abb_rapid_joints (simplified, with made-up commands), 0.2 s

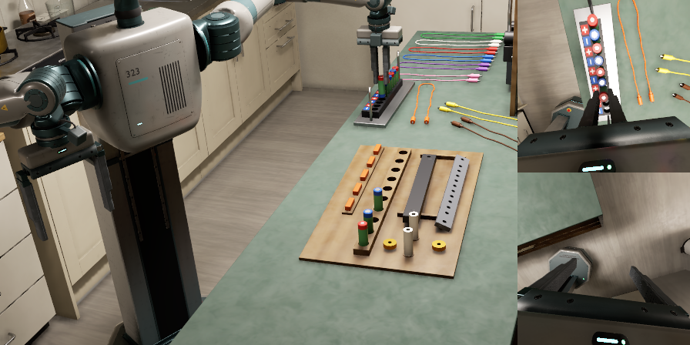R joints 125 70 -107 121 109 -98 51, 456 -392 268, 0 0 -100, 0 -100 0, 128. L joints 86 126 -92 104 -89 85 -85, 145 761 102, 0 0 -100, 89 45 0, 20. Torso joints 701. Base. Camera 1668 -799 960, -73 50 -47, 61 78 -11
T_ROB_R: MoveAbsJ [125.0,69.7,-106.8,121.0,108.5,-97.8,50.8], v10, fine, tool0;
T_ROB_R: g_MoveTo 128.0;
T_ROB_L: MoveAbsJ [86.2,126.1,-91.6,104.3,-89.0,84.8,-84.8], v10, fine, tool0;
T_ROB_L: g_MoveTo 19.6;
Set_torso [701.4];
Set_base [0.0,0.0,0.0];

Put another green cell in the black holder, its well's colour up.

T_ROB_L: MoveAbsJ [86.2,126.1,-91.7,104.4,-89.0,84.7,-84.7], v10, fine, tool0;
T_ROB_L: g_MoveTo 0.0;
Set_base [-0.1,0.0,0.0];
